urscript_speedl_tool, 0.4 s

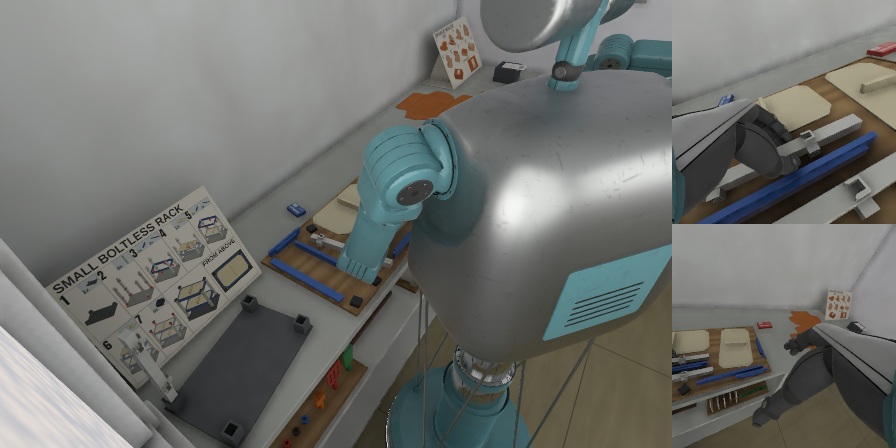R 495 481 985, -40 92 -4, -13 -2 99, 96, tips 15 -12 123, 21 106 124, 4 106 125. L 94 806 979, 28 89 36, 79 0 -62, 25, tips 15 -26 124, 21 -67 125, 4 -67 125. Base. Camera 835, -4 65 76, 100 6 0

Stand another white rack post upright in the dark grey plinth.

speedl(in_tool([0.000, 0.000, 0.000, 0.00, 0.00, 0.00]), a=5) # right
rq_move(0) # right
set_thumb([0.000, 0.000, 0.000]) # right
set_index([0.000, 0.000, 0.000]) # right
set_middle([0.000, 0.000, 0.000]) # right
speedl(in_tool([-0.001, 0.000, 0.002, 0.00, 0.00, 0.00]), a=5) # left
rq_move(251) # left
set_thumb([0.001, -0.031, -0.001]) # left
set_index([0.000, 0.022, -0.001]) # left
set_middle([0.000, 0.025, -0.001]) # left
set_base([0.000, 0.000, 0.000])
